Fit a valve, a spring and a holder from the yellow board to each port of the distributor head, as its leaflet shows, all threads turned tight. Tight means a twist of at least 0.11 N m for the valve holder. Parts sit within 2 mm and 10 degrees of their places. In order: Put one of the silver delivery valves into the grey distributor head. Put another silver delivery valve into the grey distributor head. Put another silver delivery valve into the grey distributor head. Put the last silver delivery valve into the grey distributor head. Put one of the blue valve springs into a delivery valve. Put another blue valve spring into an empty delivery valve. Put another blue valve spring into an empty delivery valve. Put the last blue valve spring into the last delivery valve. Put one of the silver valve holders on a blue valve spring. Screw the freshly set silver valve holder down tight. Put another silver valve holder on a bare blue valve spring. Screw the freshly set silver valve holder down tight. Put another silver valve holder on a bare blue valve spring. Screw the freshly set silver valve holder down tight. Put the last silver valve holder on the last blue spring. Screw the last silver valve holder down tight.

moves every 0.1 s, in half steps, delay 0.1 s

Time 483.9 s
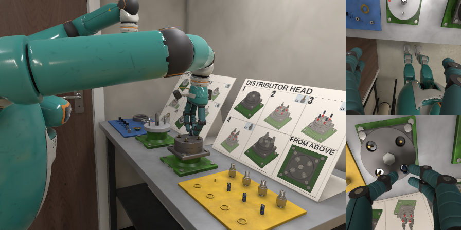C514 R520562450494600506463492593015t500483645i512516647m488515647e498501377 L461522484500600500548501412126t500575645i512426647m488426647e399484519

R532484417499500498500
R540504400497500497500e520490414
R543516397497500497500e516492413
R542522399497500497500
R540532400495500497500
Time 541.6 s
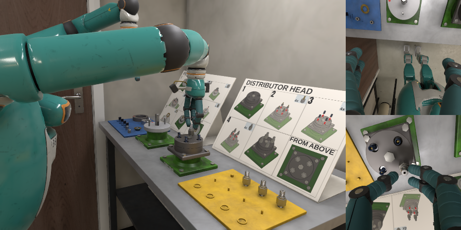C514 R520558452500600500462500593015t500483645i512516646m488515646e496499381 L461521484500600501548501412126t500575645i512426647m488426647e399483519

R497500503502390499500e500504502
R497500503500388498500
R495498503500388498500
R493504503500390498500e502504500
R496500501500390498500
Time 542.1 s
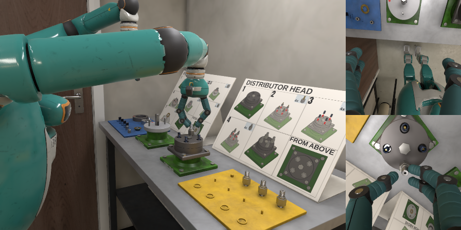C514 R519558453500600500401500516015t500483645i512516646m488515646e496501382 L461521484500600501548501412126t500575645i512426647m488426647e398483519

R496500499500388498500
R494502499500388498500
R495502497500390498500e501502496
R497500497500410500500t500505500i500495500m500496500
R498498500500452500500
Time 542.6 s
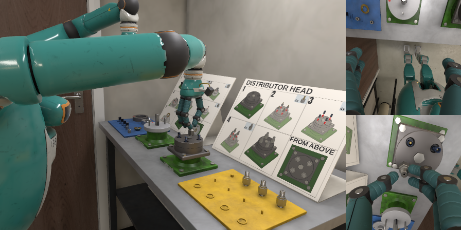C514 R517558452500600500435500424015t500483645i512516646m488515646e496502381 L461522484500600501548501412126t500575645i512426647m488426647e398483519

Rm500496500
Rt500505500i500495500m500496500
Rt500504500i500501500m500496500
Rt500502500i500500499m500496500
Rt500499499i500500499m500496500
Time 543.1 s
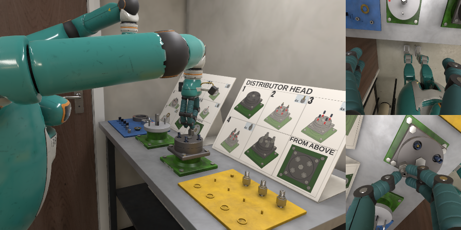C514 R517558452500600500452500412005t500489646i512512647m488510646e496502381 L461522484500600500548501412126t500575645i512426647m488426647e398483519

Rt500499500m500496501
Rt500505498i500497499m500498499
Rt500511496i500493497m500495497
Rt500509497i500493498m500497497
hold
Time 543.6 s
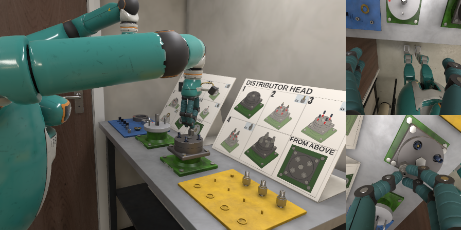C514 R517558453500600500452500412000t500491645i512512646m488504645e496502381 L461522484500600500548501412126t500575645i512426647m488426647e398483519

R500500500500520500500t500508496i500493497m500499499
R502500500500564500500t500509496i500491497m500498499
R504500501500598502500t500510495e500494502
R504500501500608502500t500510495i500491496m500497499
R504500499500610502500t500512495i500490496m500496499
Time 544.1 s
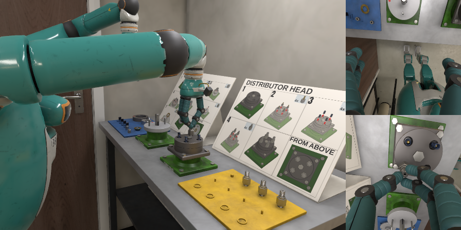C514 R518558453500600500415500447000t500492645i512511646m488502644e496501382 L461522484500600500548501412126t500575645i512426647m488426647e398483519

R504500499500612502500t500512495i500489496e498494500
R504500499500612502500
R502500499500612500500t500509495i500490496m500499499
R502500500500612500500t500510495i500489496m500498499
R502500500500610502500i500489495m500497498e500492500
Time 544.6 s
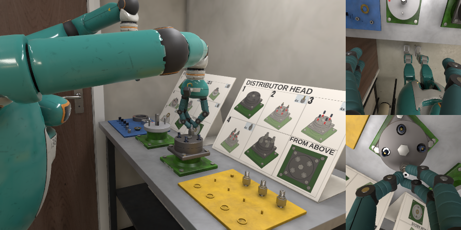C514 R519558452500600500411500545000t500492645i512511646m488501644e496500381 L461521484500600501548501412126t500575645i512426647m488426647e398483519

R502500499500610502500t500511495
R502500499500612500500
R502500499500612500500e499490496
R502500499500612500500
R502500499500612500500
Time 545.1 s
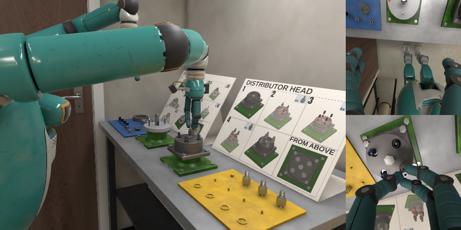C514 R519558451500600500491500600000t500492645i512511646m488501643e496499380 L461521484500600501548501412126t500575645i512426647m488426647e398483519

R502500499500612500500
R502500499500612500500e501488494
R502500499500612500500
R500500498500612500500
R500500498500612500500e499488496
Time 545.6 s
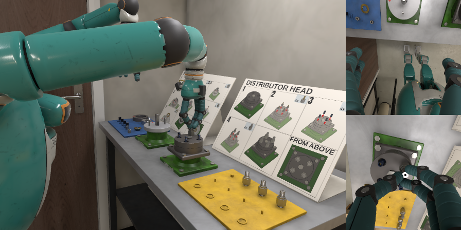C514 R518558450500600500581500559000t500492645i512511646m488501643e496496379 L461522484500600500548501412126t500575645i512426647m488426647e399483519

R500500498500612502500
R500500498500612502500
R500500498500592500500e496488499
R503500497500548500500
hold
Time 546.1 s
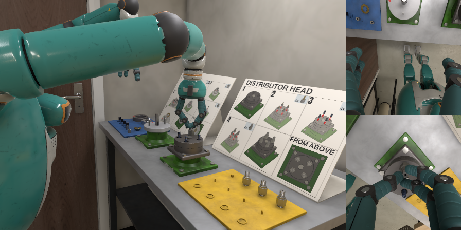C514 R517558451500600500596500473000t500492645i512511646m488501643e496494379 L461521484500600500548501412126t500575645i512426647m488426647e399483519

R503502495498502500500
hold
hold
R500500498500500500500
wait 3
R500500500500500500500
hold
hold
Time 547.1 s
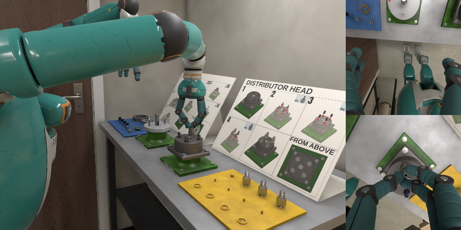C514 R517558451500600500595500470000t500493645i512511646m488501643e495494380 L461521484500600500548501412126t500575645i512426647m488426647e398483519

hold
Rt500508496i500491497
Rt500503499i500497499m500499500
Rt500499500i500501500m500501500
Rt500498500i500502500m500502500
Rt500497500i500503500m500504500
Rt500496500i500504500m500505500
Rt500493500i500506500m500509502
Rm500509502
Ri500501500m500508502
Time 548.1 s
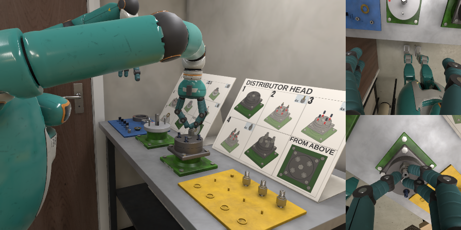C514 R517558451500600500595500470007t500487645i512516646m488506644e495494380 L461522484500600500548501412126t500575645i512426647m488426647e398483519

Ri500498500
R500500500500494500500m500504501
R503498497500466498500
R508498494500438498500t500495500i500504500m500507501
R508498494500424500500
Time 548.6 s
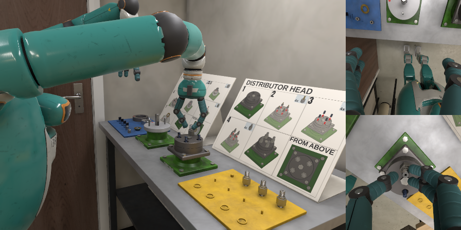C514 R517558451500600500598500480015t500483645i512516646m488515646e495494379 L461522484500600500548501412126t500575645i512426647m488426647e398483519

R505500497500420500500e502504499
R504500501500420498500
R504500501500426498500
R501504506500454500500
R498512510500482500500
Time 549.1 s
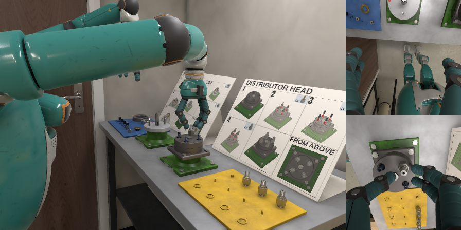C514 R519558450500600500588500548025t500478645i512521646m488521647e496496379 L461522484500600500548501412126t500575645i512426647m488426647e399483519

R496518507
R497520503
R500520500
R500514500t500503500i500496500m500496500
R500508500t500504500m500495500
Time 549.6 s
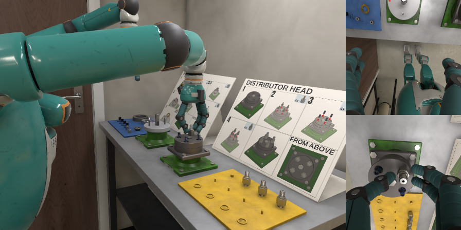C514 R518562451500600500583500555025t500478645i512521646m488521647e496499380 L461522484500600501548501412126t500575645i512426647m488426647e398483519

Ri500495500m500495500
Rt500504500i500495500m500495500
Rt500499500i500495500m500495500
Ri500495500m500495500
Ri500495500m500495500
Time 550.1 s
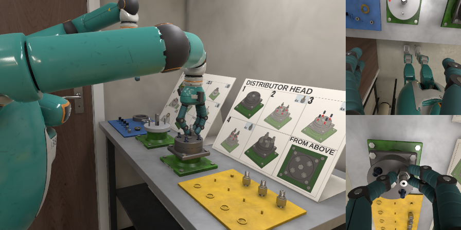C514 R518563451500600500583500555016t500482645i512514646m488514647e496499380 L461521484500600501548501412126t500575645i512426647m488426647e399483519

Ri500499500m500495500
Ri500501500m500494500
Rt500504499i500496499m500496499
Rt500513495i500489496m500490495
Rt500517493i500486494m500487493
R498500500500502500500
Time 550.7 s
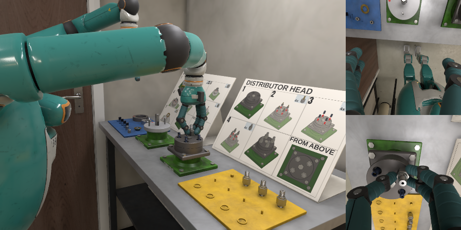C514 R518563451500600500583500555011t500482645i512511647m488509647e496499380 L461522484500600500548501412126t500575645i512426647m488426647e399483519

R498500500500514500500
R498498501500528502500t500517493i500485494m500486494
R498498501500534502500t500519492i500483493m500485493e495492503
R498500501500534500500t500522490i500482492m500483492
R498500501500534500500
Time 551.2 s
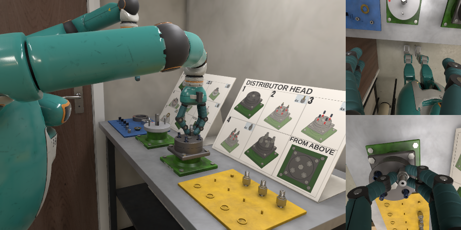C514 R518563451500600500593500538010t500483645i512511646m488509646e496499380 L461521484500600501548501412126t500575645i512426647m488426647e398483519

R500500502500534500500
R500498502500534500500
R500498502500534500500
R500500502500526502500
R500500502500516500500
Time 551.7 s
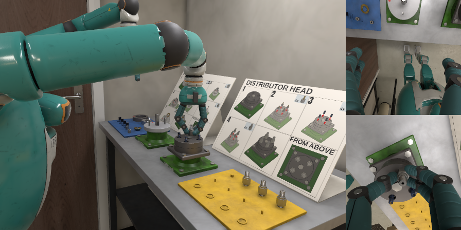C514 R518563451500600500600500509010t500483645i512510646m488509647e496498381 L461522484500600501548501412126t500575645i512426647m488426647e398483519

R500498502500512500500
R500498502502512500500
R500500502502512500500
R500500500500514500500
R500500500500522502500
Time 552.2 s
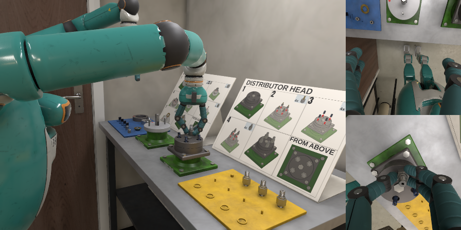C514 R518563451500600500600500497010t500483645i512509646m488510647e496498380 L461522484500600501548501412126t500575645i512426647m488426647e398483519

R500500500500530502500t500516494i500489495m500485493
R498500500500534500500t500517493m500484493e498490501
R498500500500534500500t500519492i500488494m500481491
R500498500500534500500t500520490i500486493m500479490
R500500500500534502500t500520491
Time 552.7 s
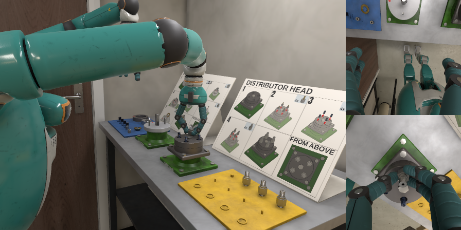C514 R518563452500600500595500470008t500484644i512508646m488511647e495497381 L461521484500600501548501412126t500575645i512426647m488426647e398483519

R500498498500534502500
R500498498500532500500
R499498498500520500500
R499498498500508500500
hold
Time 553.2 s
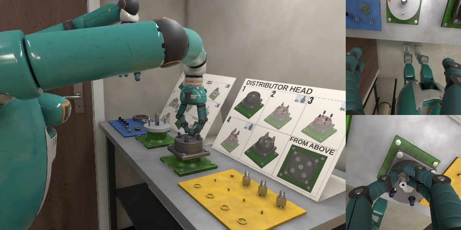C514 R518563452500600500585500448007t500484644i512507645m488511647e495496381 L461522484500600500548501412126t500575645i512426647m488426647e398483519

R500500500500500500500
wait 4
Rt500517492i500489495m500482491
Rt500507497i500496498m500492497
Rt500499500i500501500m500501500
Rt500498500i500502500m500502500
Rt500497500i500504500m500503500
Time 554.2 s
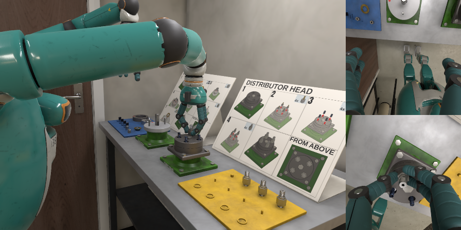C514 R518563452500600500586500448009t500483644i512507645m488512647e495497381 L461522484500600500548501412126t500575645i512426647m488426647e398483519

Rt500496500i500504500m500503500
Rt500493500i500512500m500510499
Rt500495501i500514501m500510499
Rt500499501i500513501m500507500
Rt500502501i500505501m500502500
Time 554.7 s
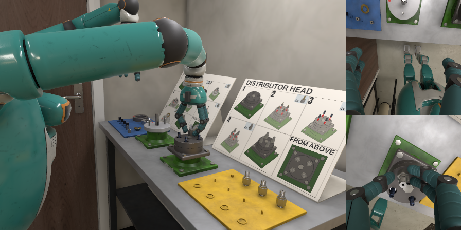C514 R518563452500600500585500448025t500476645i512517646m488520646e495497381 L461522484500600500548501412126t500575645i512426647m488426647e398483519

Rt500502500i500500501m500499500
Ri500498500
R500498500
R500484498
R500466498
R504450493
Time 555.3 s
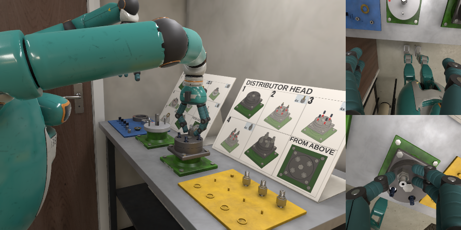C514 R518562452500600500585500448027t500478645i512522647m488522647e495496381 L461522484500600500548501412126t500575645i512426647m488426647e398483519

R509440488500498500500t500502500i500498500m500498500
R520442476500470500500
R531454462500436500500t500508497i500493498m500493498
R541474450500410498500t500501500i500499500m500499500e513490460
R546492445500398498500t500508497i500494498m500494498e515498454
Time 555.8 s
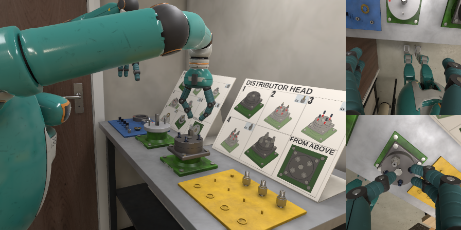C514 R522548446500600500595500469022t500481645i512519646m488519646e496491376 L461522484500600500548501412126t500575645i512426647m488426647e398483519

R546504443500392498500t500498502i500501501m500501501e517510455
R546514443500390498500t500502500i500498500m500498500e518518457
R546518445500390498500t500497502i500501501m500501501e516518459
R544524445500390498500t500503500i500498500m500498500e515520462
R543526446500390498500t500498501i500501501m500500501e513522464
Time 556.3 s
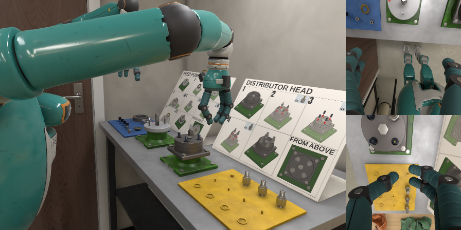C514 R534550431500600501579500561016t500484645i512516646m488517646e500493364 L461522484500600500548501412126t500575645i512426647m488426647e398483519

R543528448500390498500e510522467
R543534448500390498500e509524471
R543532448500390498500e507522471
R541532448500390498500e506522473
R541538450500390498500e506524475
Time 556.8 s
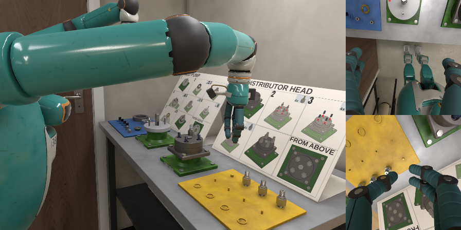C514 R545557417500600501490499600018t500482645i512517647m488517647e503499355 L461521484500600501548501412126t500575645i512426647m488426647e398483519

R534542459501394496500
R525550471501400496500
R514548483500432498500
R508542492
R503526497498494500500
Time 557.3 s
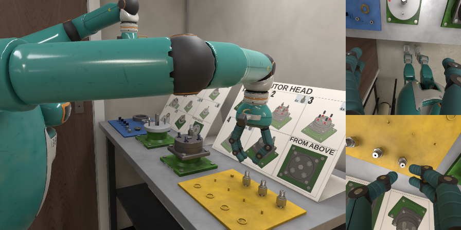C514 R553569407500600501417499556018t500482646i512517647m488517647e504506351 L461522484500600501548501412126t500575645i512426647m488426647e398483519

hold
hold
R499510504
R499520506500500498500
R499526504
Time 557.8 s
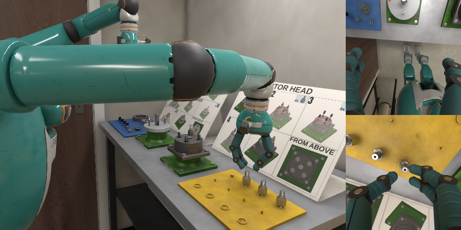C514 R553573407500600500416500554018t500482646i512517647m488517647e504508351 L461521484500600501548501412126t500575645i512426647m488426647e398483519

R500522502
hold
R500504500
R500500500t500504500i500495500m500495500
Rt500505500m500494500
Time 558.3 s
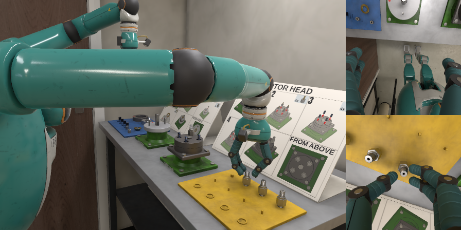C514 R553578407501600500416501554018t500482646i512517647m488517647e504511351 L461521484500600501548501412126t500575645i512426647m488426647e398483519

Rt500505500i500494500
Rt500505500i500494500m500494500
Rt500505500i500494500m500494500
Rt500505500i500497500m500494500
Rt500502499i500497499m500498499
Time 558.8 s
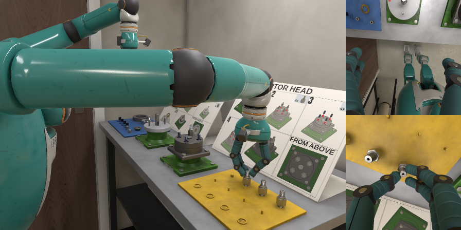C514 R553578407501600500416500554005t500488646i512511648m488509647e504511351 L461522484500600501548501412126t500575645i512426647m488426647e398483519

Rt500504497i500494497m500498498
Rt500506497i500492497m500497498
Ri500493497
R500496500i500492497
R500492500t500506498
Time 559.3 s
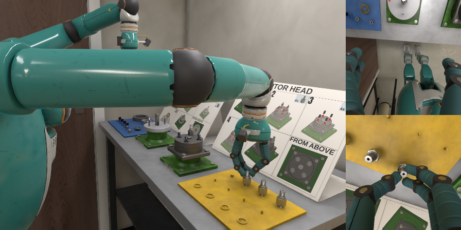C514 R553578407500600500416500554001t500490645i512511647m488504645e504511351 L461522484500600500548501412126t500575645i512426647m488426647e398483519

R500488500
R500486500
R500484500
hold
R498496500
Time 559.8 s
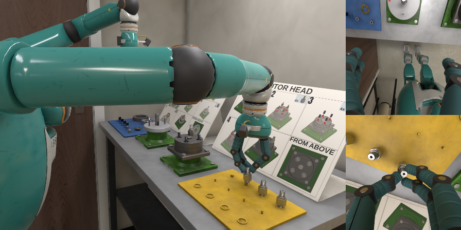C514 R553575407501600500416501554000t500490645i512511647m488503645e504509351 L461521484500600501548501412126t500575645i512426647m488426647e398483519

hold
hold
R497470505t500506497i500491496m500499499e498478501
R489440514500496500500t500507497i500490496m500498499
R472422532502468500500
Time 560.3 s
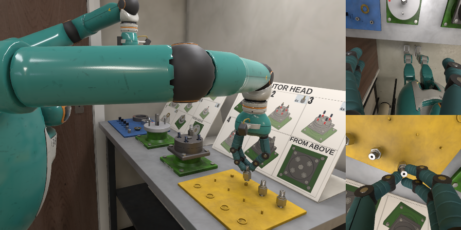C514 R553572407500600500416500554000t500490645i512511647m488503645e504508351 L461522484500600500548501412126t500575645i512426647m488426647e398483519

R456424547500438502500t500507497i500489496
R447426559500416502500
R444432565500406502500e490466543
R439442568500402502500e486470550
R434452573498402501500e484478558
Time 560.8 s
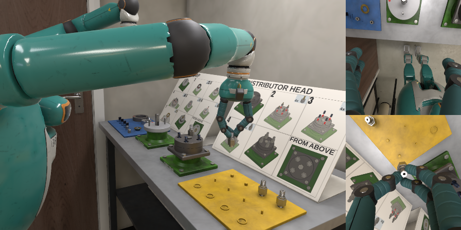C514 R542552421499600500400499499000t500490645i512511648m488502644e503498358 L461522484500600500548501412126t500575645i512426647m488426647e398483519

R433470577498402501500e483488564
R433492577498406501500e483498564
R447504561500426502500e484502550
R464512541500450502500
R483510519500476500500
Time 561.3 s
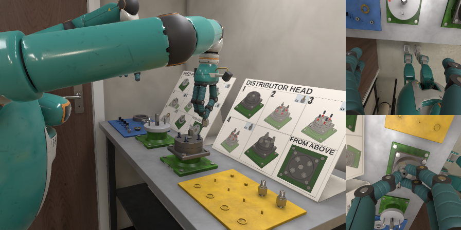C514 R525546440498600496434496425000t500490645i512511648m488502644e498495373 L461521484500600501548501412126t500575645i512426647m488426647e398483519

hold
hold
R500500500
R500502502
R500510502498504501500
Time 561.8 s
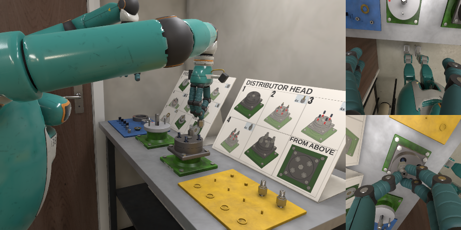C514 R523547442498600496442496419000t500490645i512511648m488502644e498496375 L461522484500600501548501412126t500575645i512426647m488426647e398483519

R498520501496508501500
R498524501496508501500
R500522502
R500518502498502500500
R500514500
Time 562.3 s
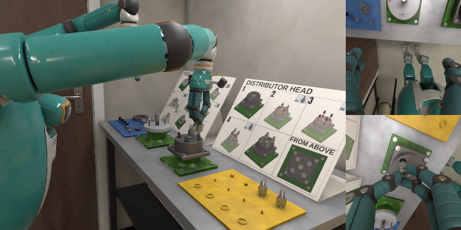C514 R523552443497600494439493421000t500490645i512511648m488502644e497499377 L461522484500600500548501412126t500575645i512426647m488426647e398483519

R500514500
R499516498
R499522498
R500518498
R500510500
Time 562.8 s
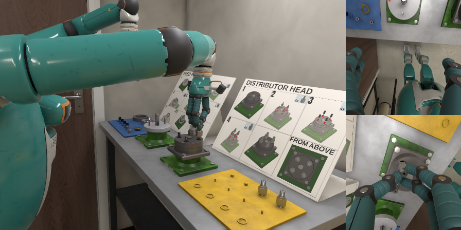C514 R522556442497600493438493422000t500490645i512511648m488502644e498501377 L461522484500600500548501412126t500575645i512426647m488426647e398483519

Rt500506498i500488495m500499500
hold
hold
hold
R504500501507548496500t500507497i500487494m500498499
R506500501512596493500t500508497e512492466
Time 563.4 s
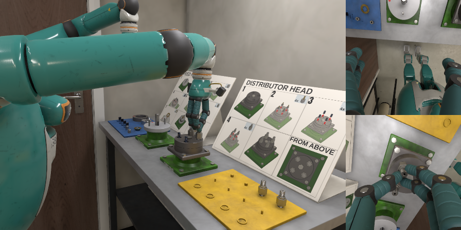C514 R522557443498600494436494424000t500490645i512511648m488502644e498502377 L461522484500600500548501412126t500575645i512426647m488426647e398483519

R506500499510616494500i500486494
R506500501504616499500
R506500501501618502500t500508496e498494500
R506500501500618502500i500487494
R506500499500616502500
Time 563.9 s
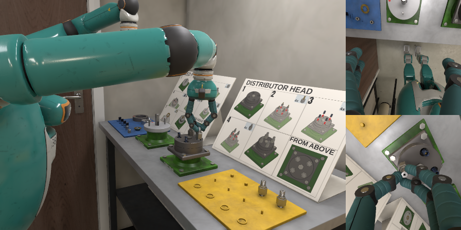C514 R524557442500600500402500519000t500491645i512511647m488501644e500500372 L461521484500600501548501412126t500575645i512426647m488426647e398483519

R507502497500616502500e500494498
R505500497500618502500
R505500497500618500500
R503500495500616502500e501490494
R501500494500616502500
